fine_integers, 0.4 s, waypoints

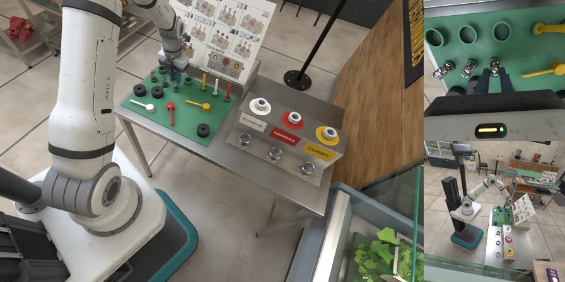R 516 295 73, 0 0 -100, 33 -94 0, 20. Base. Camera 124 -259 687, 41 32 -85, 72 -69 9
51647,29483,7297,30924,5273,14,1976,0,0,0

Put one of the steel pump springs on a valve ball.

52558,26313,15110,30918,5281,55,0,-31,1,1
